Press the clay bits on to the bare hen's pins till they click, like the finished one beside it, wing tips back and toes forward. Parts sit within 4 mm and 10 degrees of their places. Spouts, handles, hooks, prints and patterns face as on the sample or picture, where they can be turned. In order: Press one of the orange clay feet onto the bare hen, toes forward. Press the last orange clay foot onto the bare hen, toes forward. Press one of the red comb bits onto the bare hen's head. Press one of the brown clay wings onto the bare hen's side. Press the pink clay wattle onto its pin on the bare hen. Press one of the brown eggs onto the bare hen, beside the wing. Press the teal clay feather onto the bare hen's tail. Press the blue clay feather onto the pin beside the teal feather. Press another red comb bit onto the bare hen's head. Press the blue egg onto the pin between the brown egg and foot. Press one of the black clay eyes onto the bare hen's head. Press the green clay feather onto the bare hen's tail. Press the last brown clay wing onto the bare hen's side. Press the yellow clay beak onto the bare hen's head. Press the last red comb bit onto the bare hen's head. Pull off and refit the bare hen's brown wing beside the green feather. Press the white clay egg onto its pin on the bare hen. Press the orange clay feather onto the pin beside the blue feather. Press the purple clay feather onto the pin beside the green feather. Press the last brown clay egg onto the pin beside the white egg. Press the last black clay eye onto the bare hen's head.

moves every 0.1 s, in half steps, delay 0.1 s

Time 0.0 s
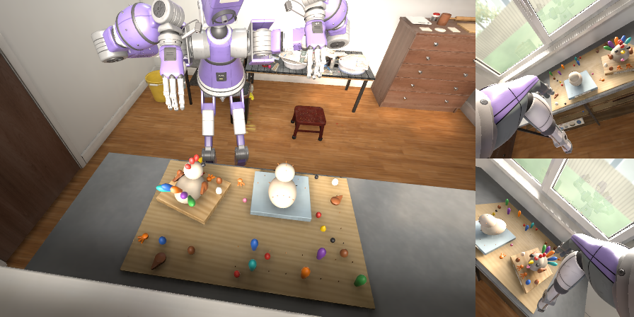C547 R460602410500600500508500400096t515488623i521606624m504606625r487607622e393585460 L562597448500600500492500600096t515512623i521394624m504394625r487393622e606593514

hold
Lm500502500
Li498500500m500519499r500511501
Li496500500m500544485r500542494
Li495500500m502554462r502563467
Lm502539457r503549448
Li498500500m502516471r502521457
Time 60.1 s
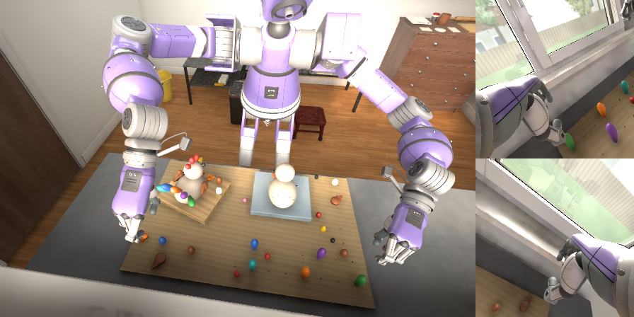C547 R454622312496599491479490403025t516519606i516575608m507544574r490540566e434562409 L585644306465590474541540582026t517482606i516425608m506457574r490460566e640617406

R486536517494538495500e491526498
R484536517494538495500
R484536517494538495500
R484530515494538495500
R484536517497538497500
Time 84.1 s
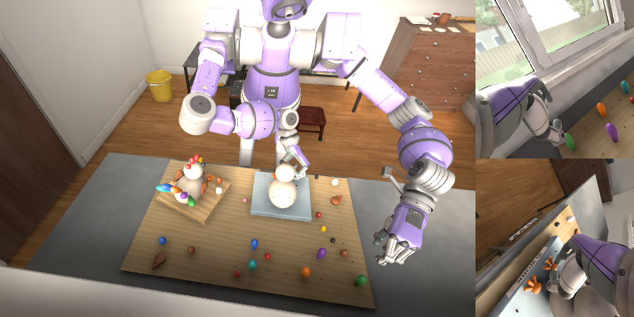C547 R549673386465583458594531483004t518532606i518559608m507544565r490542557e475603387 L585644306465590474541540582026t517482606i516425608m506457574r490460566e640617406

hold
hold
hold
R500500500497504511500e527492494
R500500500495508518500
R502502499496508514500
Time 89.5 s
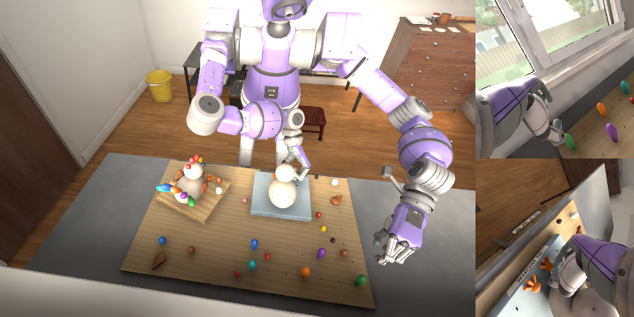C547 R549673385457579457590538478000t517539607i520550606m506544574r490541566e480603387 L585644306465590474541540582026t517482606i516425608m506457574r490460566e640617406

R492526500t501505498i500498501m500500497e500506500
R490526501m500500498
R488526501
hold
R488526503501500504500
hold
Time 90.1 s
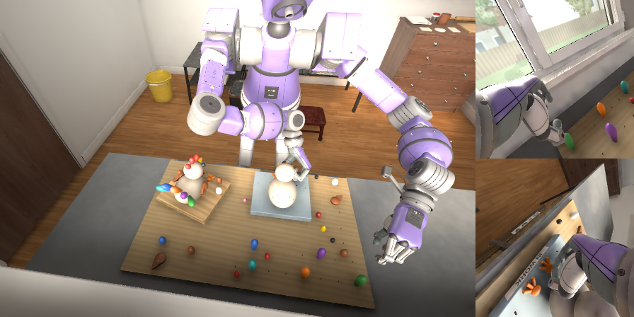C547 R549674385457579457590537479000t517536605i520548604m506544571r490541563e481603386 L585645306465590474541540582026t517482606i516425608m506457574r490460566e640617406

hold
R488510503t501505499i500501502
R492494507t501500500i499507503m500500501r500500501
R491482513t500494502i498513503m500500502r500500503
R494470521t500491501i498514502m500500502
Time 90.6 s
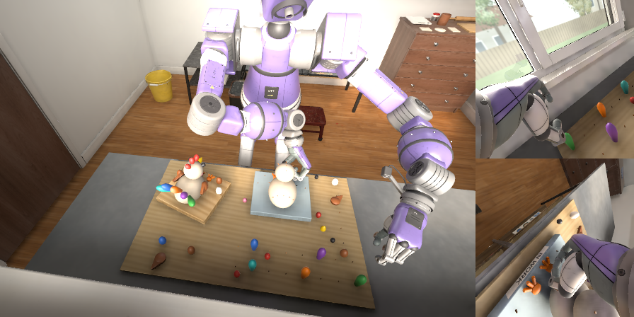C547 R549673385456579458590539479000t518538605i520551605m506544571r490541563e481603386 L585645306465590474541540582026t517482606i516425608m506457574r490460566e640618406

R488450524m500500502
R478432525m500500502
R468422520e471446494
R463430515
R467450508
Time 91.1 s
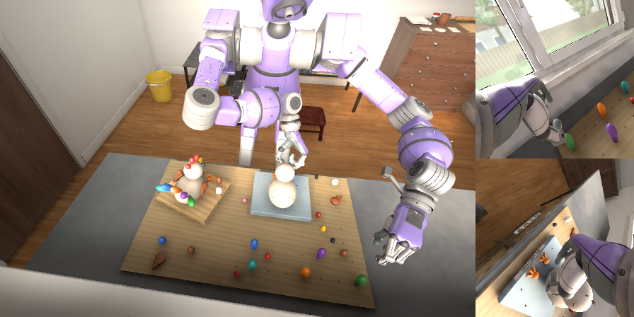C547 R544660391456579457590538479010t518529606i518565608m506543574r490541566e477595385 L585644306465590474541540582026t517482606i516425608m506457574r490460566e640617406

R476474505
R488488503
R496498501
hold
hold
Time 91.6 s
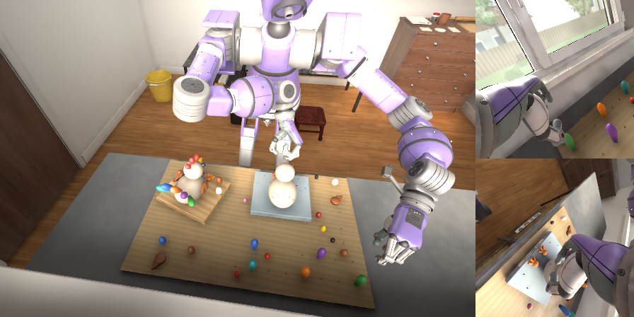C547 R539652392456579457590539479010t518529606i518565608m506544574r490541566e472590386 L585644306465590474541540582026t517482606i516425608m506457574r490460566e640617406

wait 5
Rt500499501i499501502
Rt501493509i498509511
Rt501479517i497524517
Rt501467515i498532513
Rt499469506i500525504
Rt497482500i501515498
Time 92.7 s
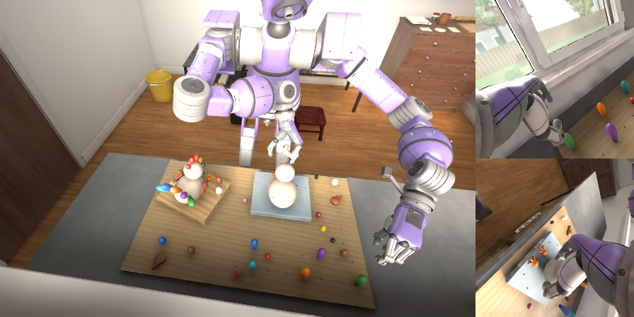C547 R539653392456579457590539479044t519508623i514591626m506544574r490541566e472590386 L585644306465590474541540582026t517482606i516425608m506457574r490460566e640617406

Rt497491498
Rt498496499
hold
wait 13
R506486505t500510502i500496502
R510466507t500516502i500490502
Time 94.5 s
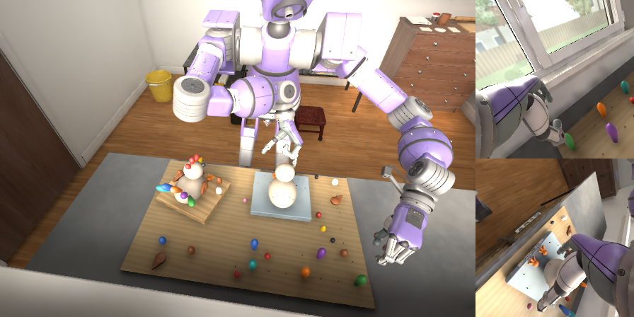C547 R539653392456579457590539479072t515488623i515606624m506544574r490541566e472590386 L585644306465590474541540582026t517482606i516425608m506457574r490460566e640617406

R510440497501508496500t500516501i500489501
R502424479502516491500t500512500i500491500
R485426448502524487500t500511500i500494499
R469442424503528482500t500513500i500492499
R460462407503530480500t500506500i500490500e422488525
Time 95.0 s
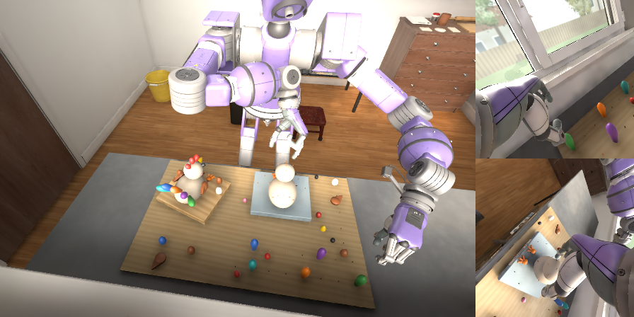C547 R539637386457583464589533468041t515511625i515590626m506544574r490541566e465583387 L585644306465590474541540582026t517482606i516425608m506457574r490460566e640617406

R457474402503530482500t500503500i500489500e428494525
R455482398503530482500t500502500i500494500e435502526
R454490399503530482500i500495500e449512523
R455494398501530481500t500503500i500496500e458514521
R453498397501532481500t500503499i500495499e468514518
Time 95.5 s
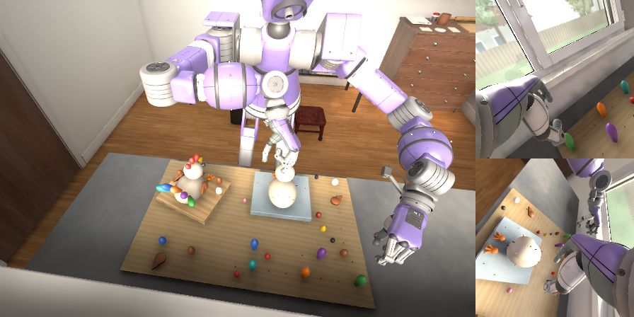C547 R529632364462589476583522448028t515517625i515578626m506544574r490541566e452583392 L585644306465590474541540582026t517482606i516425608m506457574r490460566e640618406

R454500399501532481500t501513498i501487498m500500498r500500498
R454502401501530483500t499500500i499500500m499500500r500500501
R455512403503528482500t499497501i499504501m500500501r500500501
R456520400503530480500
R458530406501530483500t500498500
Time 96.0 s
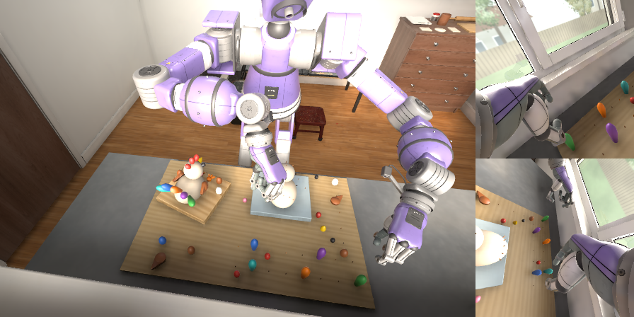C547 R518632339472595488568511428022t515521624i515573625m506543574r490540566e447587395 L585644306465590474541540582026t517482606i516425608m506457574r490460566e640617406

R459542410501530483500e513524494
R463556417501530483500
R468570426501530481500
R474582439501530481500
R475592445501532481500
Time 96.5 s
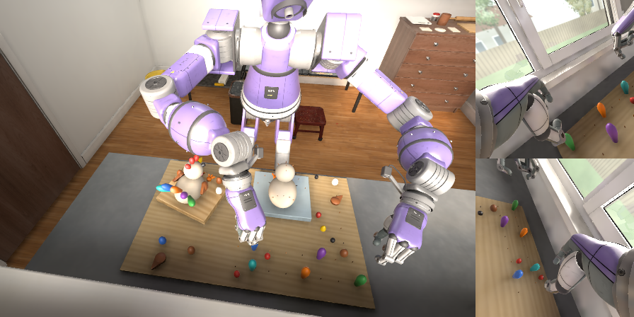C547 R508644317486599497548504412024t515519624i515575626m506544575r490541566e451595394 L585644306465590474541540582026t517482606i516425608m506457574r490460566e640617406

R481594456501530483500
R485590465502526485500
R492572479501518489500e525532499
R499550490
R501526498
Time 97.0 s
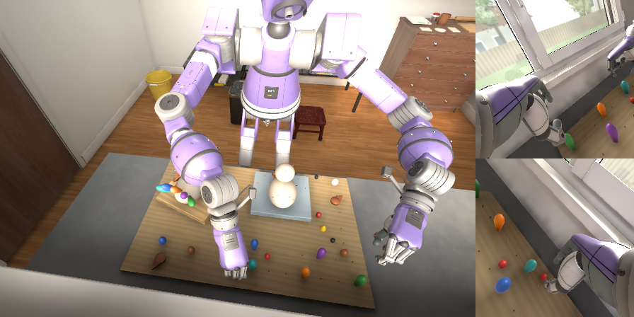C547 R503666306499600501526501403025t515519624i515575626m506544575r490541566e458607393 L585645306465590474541540582026t517482606i516425608m506457574r490460566e640617406

hold
hold
hold
hold
R500514500t500503500i500496500
R499528498t500505500i500494500
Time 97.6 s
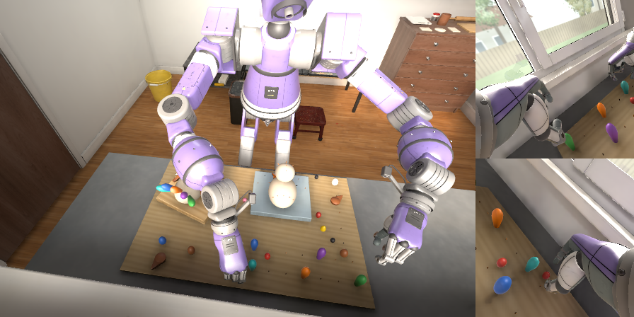C547 R503669306500600500525500403024t515519624i515575626m506544575r490541566e459608393 L585644306465590474541540582026t517482606i516425608m506457574r490460566e640617406

R499536498t500505500i500494500
R502532499t500504500i500494500
R502520499t500504500i500494500
R500512500t500504500i500494500
R498504501499502498500t500504500i501493500
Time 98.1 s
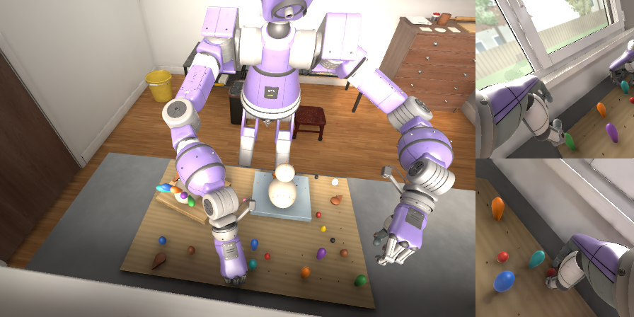C547 R503676306500600500525500403013t515526624i515565626m506544575r490541566e462611393 L585645306465590474541540582026t517482606i516425608m506457574r490460566e640617406

Rt500504500i501493500
R500500500500500500500t500504500i501493500
Rt500504500i501493500
Rt500504499i501494498m500500499r500500499
R500500500t501510497i502489495m500500497r500500497
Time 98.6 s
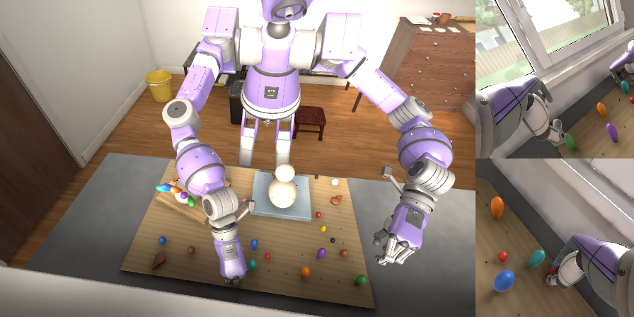C547 R503677306500600500525500403006t515530625i516558627m506544574r490541566e462612393 L585644306465590474541540582026t517482606i516425608m506457574r490460566e640617406

R500494500t501515495i502486493
R500484500m500500497r500500497
R501470502t501516495i502486495m500500497r500500497
R505460509500498500500m500500497
R516442527500490500500t501515496m500500497r500500497
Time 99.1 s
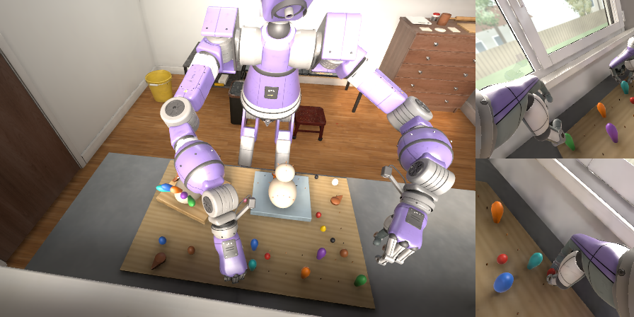C547 R503673306500600500525500403004t515531624i516557625m507544570r490541561e461611393 L585645306465590474541540582026t517482606i516425608m506457574r490460566e640617406

R527432548500480500500e451466512
R536428566498472501500m500500497r500501497
R542434577500466500500
R546440585500462500500i503484494m500500497r500501498
R548444586500460500500
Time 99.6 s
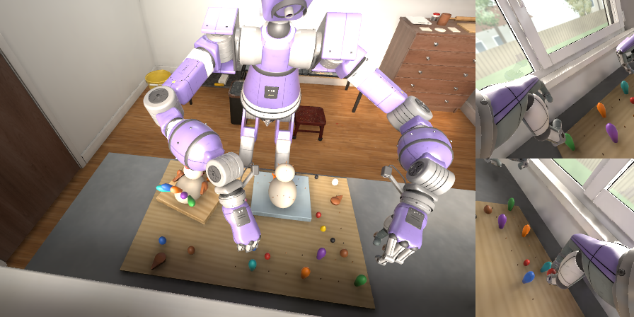C547 R511656321500600499545499410004t515531624i516557626m507544566r490542557e449604397 L585645306465590474541540582026t517482606i516425608m506457574r490460566e640617406

R549448590501460502500m500501498r500501499
R549450590501460502500e478474509
R550452592500462500500e483472505
R550454592500462500500
R552456591501462502500
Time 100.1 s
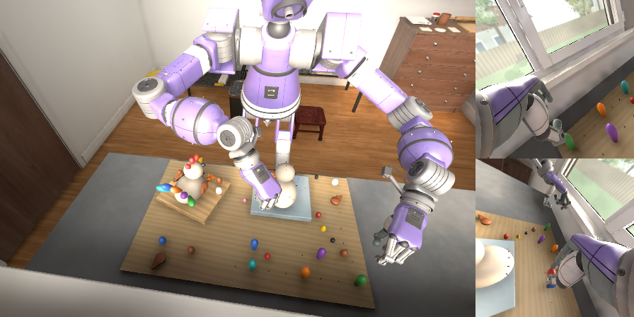C547 R524643343499600497572498430005t515531624i517557626m507545564r490543556e442598400 L585645306465590474541540582026t517482606i516425608m506457574r490460566e640617406

R551458589501462502500
R552462593502460499500
R553468595502460499500
R550480594500462500500e515488487
R548494584500468500500e519492486
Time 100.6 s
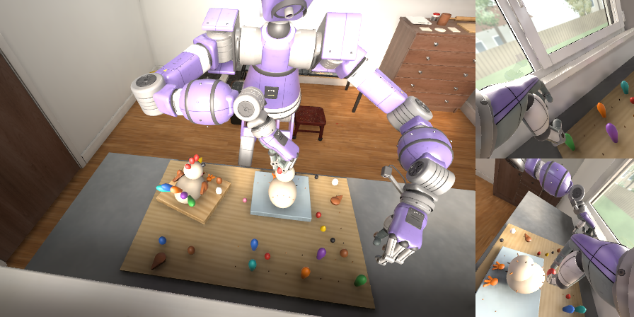C547 R536634367499600497591499458005t515531624i517557626m507545564r490543556e443595399 L585644306465590474541540582026t517482606i516425608m506457574r490460566e640617406

R533514557500480500500
R516526527
R505524511
R501510504502500499500
hold
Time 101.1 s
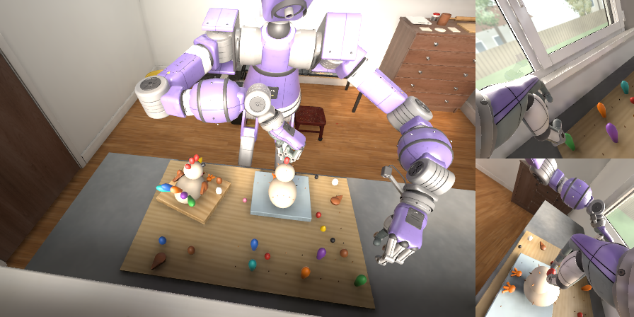C547 R542637377500600496595499469005t515531624i517557626m507545564r490543556e446596397 L585645306465590474541540582026t517482606i516425608m506457574r490460566e640617406

R499500498
hold
R501502496502500499500
R503502495503500497500t502515495i502485494m500500499
R503504497
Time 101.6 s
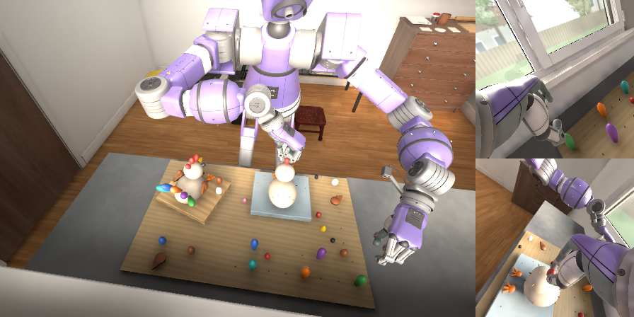C547 R542638377500600497595499470005t515531624i516557626m507545564r490543556e446596397 L585644306465590474541540582026t517482606i516425608m506457574r490460566e640617406

R502504499
R500506500
R500506500
R499508498
R499508498
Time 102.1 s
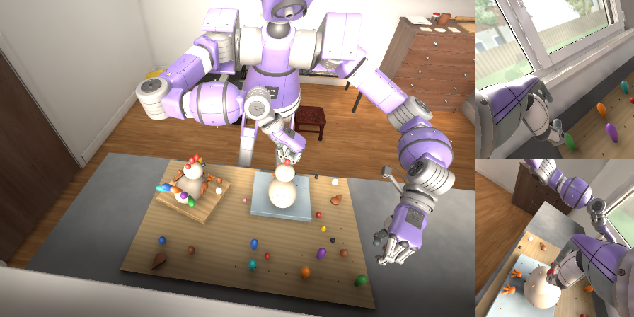C547 R543639376501600498595498470005t516531624i516557626m507545563r490543556e446597397 L585644306465590474541540582026t517482606i516425608m506457574r490460566e640617406

hold
hold
hold
hold
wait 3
Rt502523491i504478490m500500501
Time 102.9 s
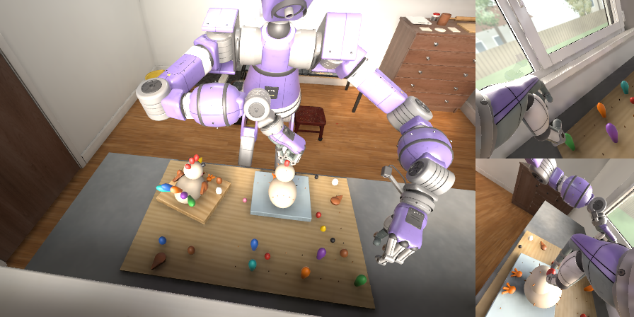C547 R543640376501600498595498470005t516531624i516557625m507545563r490543556e446598397 L585644306465590474541540582026t517482606i516425608m506457574r490460566e640617406

R499504498t503533486i506469484
R499508498t503533485i506468483
R500512500m500500499
R500516500
R499522498
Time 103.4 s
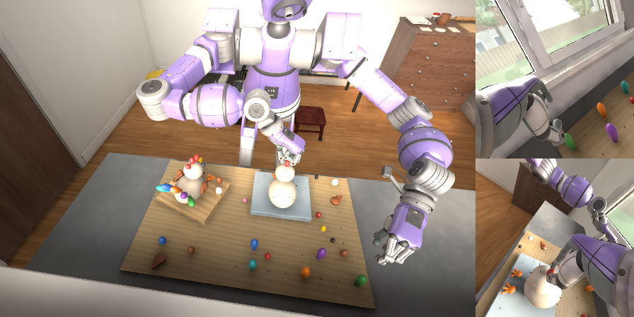C547 R543640376501600498595498470003t516532624i516556625m507545563r490543556e446598397 L585644306465590474541540582026t517482606i516425608m506457574r490460566e640617406

R499524498
R499526498
hold
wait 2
Lt500500501i500499502
Lt501505508i499493510
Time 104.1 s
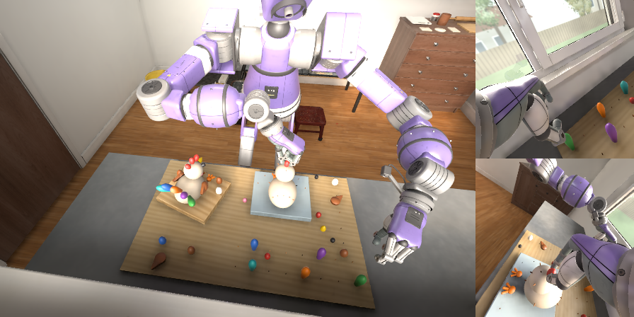C547 R543641376502600497595497470004t516532624i516556625m507545563r490543556e446599398 L585644306465590474541540582026t517482607i516424608m506457574r490460566e640617406

Lt501514516i498482516
Lt500524515i499477512
Lt499523507i500483505
Lt498515501i501489500
Lt498507499
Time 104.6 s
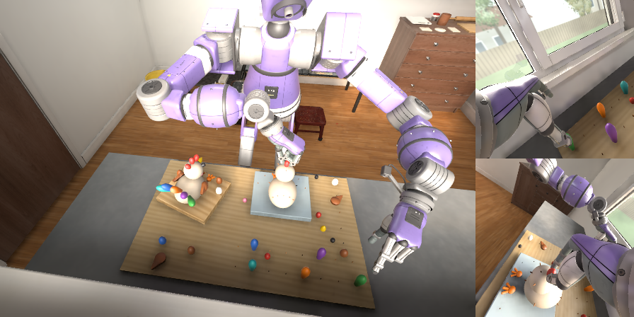C547 R543641376502600497595498470004t516532624i516556625m507545563r490543556e446599398 L585644306465590474541540582065t517508624i515397625m506457574r490460566e640617406

hold
hold
R499510498t501517495i503483493 L493508512501506498500t500494501i500505501
R498498499t500501500i500499500 L483516528502512493500t500489501i500511501
R490490493501502502500t500499500i500501500 L471524550505522488500t500487501i500512501
R478484488500506500500t499499500i499501500 L463528565504528486500t500488500i500508499
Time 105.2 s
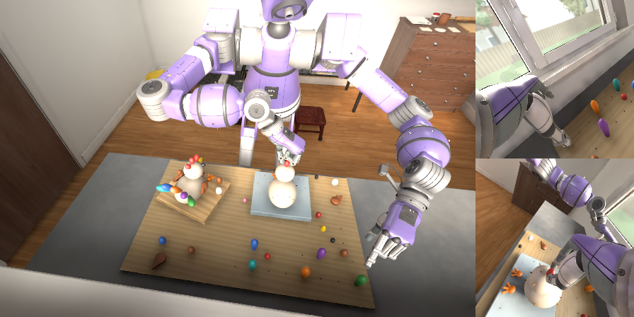C547 R543640376501600498595498470006t516530624i517558626m507545563r490543556e446598397 L583646310466591477547538580057t515503624i515405626m506457574r490460566e641617407

R465488481499518496500t500498500i500500499 L456534578506532484500t500488500i500509499
R461498480498530494500t500496500i500501499 L455538580506532484500t500488500i500510500
R460506476498538494500t500492500i499510500m500499504r500499504 L455538580508534483500t500488500i500512500
R459508475499538496500t499488500i499516500r500499505 L454538578508534483500t500490500i500512500
R457510475499540496500t499485500i499518500m500499508r500499505 L452538579508534483500t500491500i500512500
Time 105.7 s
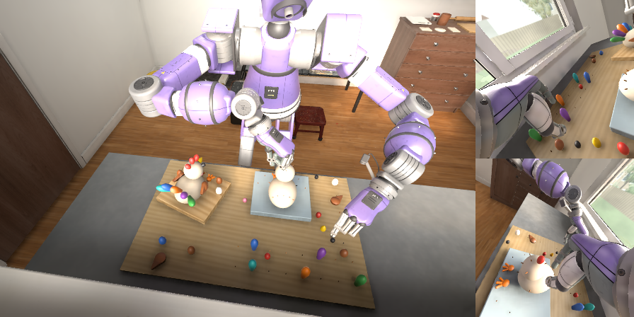C547 R534639371504600496586495449015t516524624i516564625m507544565r490542559e439598402 L572655330475596490572526564030t515484625i515422626m506457574r490460566e643617411

R457510475498538494500t500488500i500514500r500499505e474506526 L454538576506534484500t500491500i500512500
R458512477498540494500t500494500i500508500m499500506r500499504e476508526 L456540578506534484500t500491500i500512500
R460512476498538494500r500499503e480510523 L458540571506530486500t500490500i500511500
R460514476499538496500m500500502 L468536555505524488500t500489500i500506500
R460514476499538496500r500500501 L479528535504516493500t500497499i501504499
